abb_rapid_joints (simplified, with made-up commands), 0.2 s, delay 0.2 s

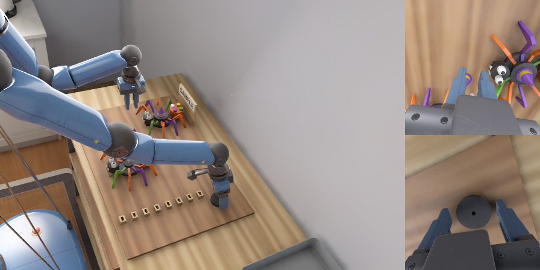R joints 10 42 35 0 -65 3, 684 -324 33, 20 -4 -98, -22 -98 -1, 75. L joints -8 17 91 0 -108 92, 534 155 112, 0 0 -100, 100 -9 0, 23. Torso joints 700. Camera 117 -1018 1119, 40 62 -67, 88 -45 12
T_ROB_R: MoveAbsJ [10.1,41.7,34.8,-0.3,-64.9,2.7], v10, fine, tool0;
T_ROB_R: g_MoveTo 75.1;
T_ROB_L: MoveAbsJ [-7.6,17.4,90.6,0.0,-107.9,92.3], v10, fine, tool0;
T_ROB_L: g_MoveTo 22.6;
Set_torso [699.5];

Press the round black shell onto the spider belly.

T_ROB_R: MoveAbsJ [10.2,42.7,31.7,-0.2,-62.8,2.6], v80, fine, tool0;
T_ROB_R: g_MoveTo 35.1;
